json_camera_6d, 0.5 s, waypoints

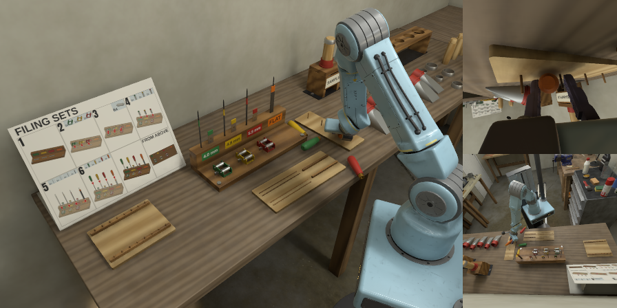R 403 -75 1332, 17 18 97, -97 -15 20, 35. Camera 819, -1 -77 -63
{"arm": {"position": [0.403, -0.075, 1.332], "rotation": [-0.179, 0.972, -0.153, -0.969, -0.147, 0.196], "gripper": 0.035}}

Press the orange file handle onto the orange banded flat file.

{"arm": {"position": [0.403, -0.075, 1.332], "rotation": [-0.179, 0.972, -0.152, -0.970, -0.148, 0.195], "gripper": 0.000}}
